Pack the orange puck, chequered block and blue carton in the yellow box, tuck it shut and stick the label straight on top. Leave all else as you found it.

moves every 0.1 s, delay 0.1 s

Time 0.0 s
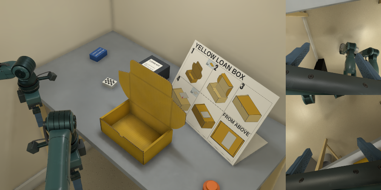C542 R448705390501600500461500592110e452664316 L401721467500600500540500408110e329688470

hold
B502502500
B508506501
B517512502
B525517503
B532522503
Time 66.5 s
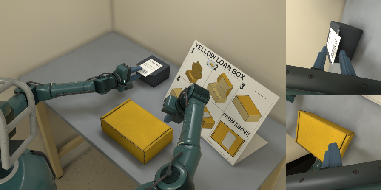C542 R519718458464586535590542488000e518680366 L495732545570521568485598486021e383725496

hold
L500500500
hold
hold
hold
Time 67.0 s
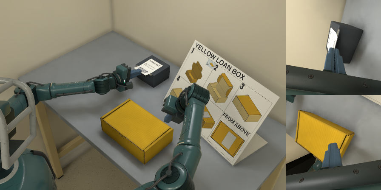C542 R519718458464586535590542488000e518680366 L495732545570521568485598486000e383725496

L498493498
L496484496e496488504
L493477493
L493475492
L493478489499501500500
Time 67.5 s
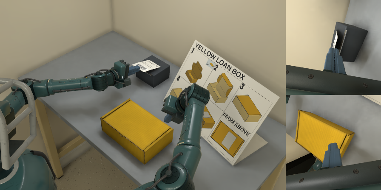C542 R519718458464586535590542488000e518680366 L493723543570521568485598486000e380720498

L491480483
L488484471498500502500
L485489460497499503500
L484491453497499503500
L483491451497499503500
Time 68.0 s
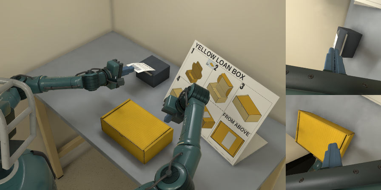C542 R519718458464586535590542488000e518680366 L486715525569526568481597482000e375717499

L485492450497499503500
L487494450498499502500e507493500
L492496448498500502500
L497498447498500502500
L503501447
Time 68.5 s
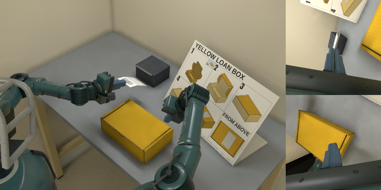C542 R519718458464586535590542488000e518680366 L480712497567532567478595478000e381714498

L507503447
L511505448
L514506450500499500500
L515507452e545497479
L514506456e541498476
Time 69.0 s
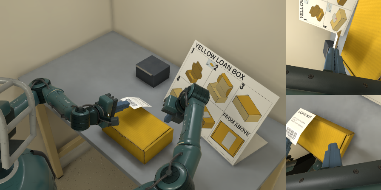C542 R519718458464586535590542488000e518680366 L486715469567532567478595477000e405714490

L511504466e531501479
L507504478500500499500e519501486
L503502490
L501500497
hold
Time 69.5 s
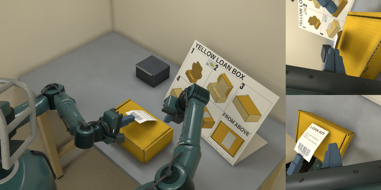C542 R519718458464586535590542488000e518680366 L489716458567531568478595478000e414714484

hold
hold
hold
L502505502
R499501501 L503510503
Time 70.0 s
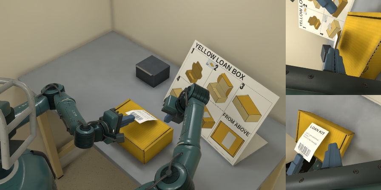C542 R519718458464586535590542488000e518680366 L490718458567531568478595477000e414715484

R495502505 L502513502
R488504511 L500513500
R480506518 L498514498
R475508523e492498518 L496513496
R476510523e492499519 L496512496
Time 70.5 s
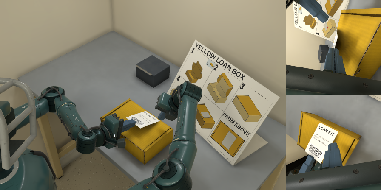C542 R511721465464586535590542488000e515680372 L489725458567531568478595477000e413719484

R481511519e494502516 L497511496
R487514513
R492516507 L499502499
R495515504
R497514503
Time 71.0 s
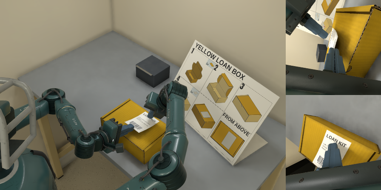C542 R504728471464586535590542488000e514683377 L488727457567531568478595478000e413720483

R498508502
hold
hold
hold
hold
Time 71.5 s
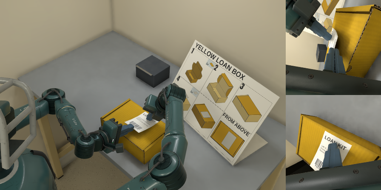C542 R504731472464586535590542488000e514684377 L488727457567531568478595478000e413720483

R500501500
R500502500
R500503500
R500503500
R500504500
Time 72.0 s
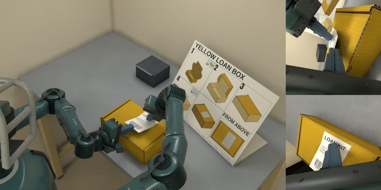C542 R504731472464586536590542488000e514684377 L488727457567531568478595478000e413720483

R500504500
hold
hold
L500498500500500500512
R500504500 L501496500
L500497500
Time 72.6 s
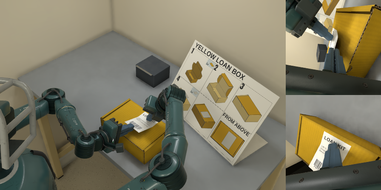C542 R504731472464586536590542488000e514684377 L489727457567531568478595478011e413720483

L499499499
L494500494
L488500488499500501500
L486501485e507491496
L485501483499500501500e509457500
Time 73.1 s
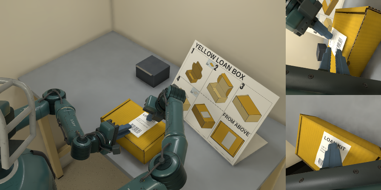C542 R504731472464586536590542488000e514684377 L484726453566532568478595477012e415719482

Re500501500 L484502483499500502500e510437497
L485510489498499502488e507450494
L491523496498499502500e504474495
L497526501498500502500e502489497
L502520505e500495499
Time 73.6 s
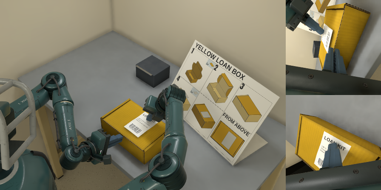C542 R504731472464586536590542488000e514684377 L479735448565535567475594475000e418698480

L505512507e499498500
L506507507
L505505505
hold
hold
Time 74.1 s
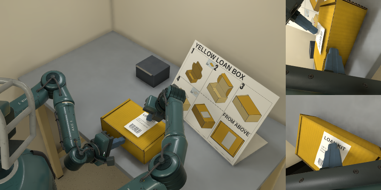C542 R504731472464586536590542488000e514684377 L480738450565535567475594475000e418697481

hold
R496504496
R492504492
R489505489
R488505488
R487505488
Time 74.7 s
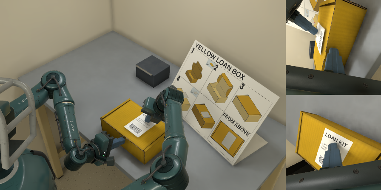C542 R501731469465586537590542488000e516683373 L480738450566536567475593475000e418698481

R487505488
R486506487
R486505487498499501500
R487505487
R488505488
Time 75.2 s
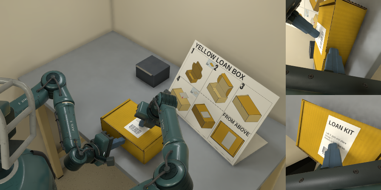C542 R495732463465586537590542488000e517681367 L480738450565536567475593475000e418698481

R487505488
R486505488
R487504488
R488504488
R488504489
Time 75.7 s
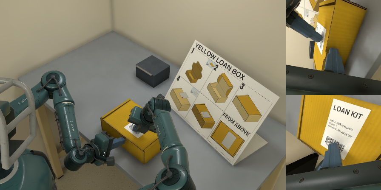C542 R490732458465586537590542488000e518679362 L480738450565536567475593475000e418698481

R489504490
R492504493
hold
hold
R499503499
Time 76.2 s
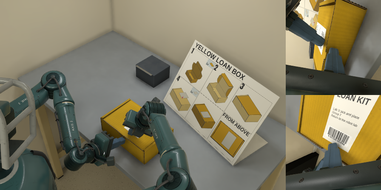C542 R487733455465586536590542488000e519679361 L480738450565536567475593474000e418698481

R499501499 L500499501
R499493499 L496496499
R501483497499500501540 L491489497500500501540e498485500
R510473490500500500540 L487480500498503502540e487467504
R520468480500500500540 L485471506497505504540e472462513
R527467474500500500540 L484466511496506505540e460470520
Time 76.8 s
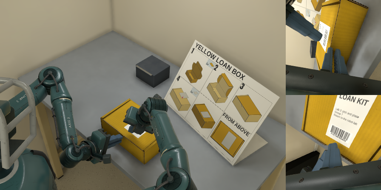C542 R491722450464586535590542488000e519676355 L475730451567540563471592473020e411686483

R530469471500499500540 L484464513495507505540e453477521
R530472470500500500540 L485466513495507505540
R528475472500500500540 L487469511496506505540
R522480479500500500540 L491477508497505504540
R514487487499500500540 L494485506498503503540
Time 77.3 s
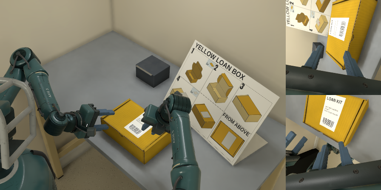C542 R505708436464586536590542488035e520675341 L468713457569550552460587470061e389678492

R507494494499500500540 L497493504499501501540
R502499498500499500540 L499498501500500500536
R501501500500500500540
R500501500500500500540
R500500500500500500534
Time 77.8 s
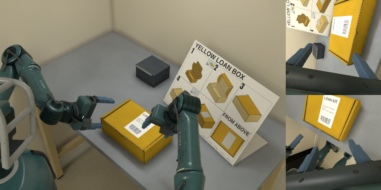C542 R508706434464586535590543488080e520675341 L467711458570552550458586470106e386677492

hold
hold
hold
hold
hold
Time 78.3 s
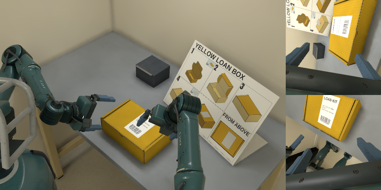C542 R508706434464586535590543488110e520675341 L467711458569552550458586470110e386677492

hold
hold
hold
hold
hold
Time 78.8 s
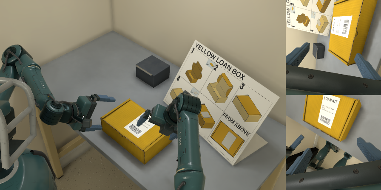C542 R508706434464586535590543488110e520675341 L467711458569552550458586470110e386677492

hold
hold
hold
hold
hold
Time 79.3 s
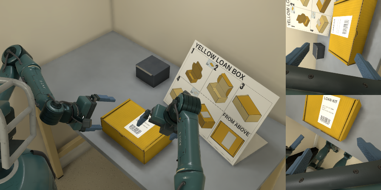C542 R508706434464586535590543488110e520675341 L467711458569552550458586470110e386677492

done
